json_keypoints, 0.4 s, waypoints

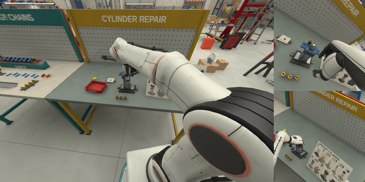R 587 102 192, 6 -2 -100, 90 -44 6, 39, tips 21 25 176, 21 108 178, 9 62 106, -14 57 94, -31 55 85. Base. Camera 22 144 589, 72 -11 -69, -16 -99 0
{"arm": {"points": [580.5, 103.7, 311.9, 560.7, 114.6, 190.4, 613.6, 88.7, 193.8], "thumb": [21.2, 24.5, 176.5], "index": [21.3, 107.8, 178.1], "middle": [9.1, 61.8, 105.6], "ring": [-14.2, 57.2, 93.7], "little": [-30.7, 55.5, 84.8]}, "base": [0.0, 0.0, 0.000]}

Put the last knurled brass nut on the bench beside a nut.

{"arm": {"points": [662.9, 126.3, 353.7, 645.9, 140.7, 232.2, 690.2, 102.0, 235.7], "thumb": [21.5, 24.7, 176.5], "index": [21.4, 107.8, 177.9], "middle": [9.2, 61.7, 105.5], "ring": [-14.3, 57.2, 93.3], "little": [-30.3, 55.6, 84.8]}, "base": [0.0, -0.1, -0.001]}
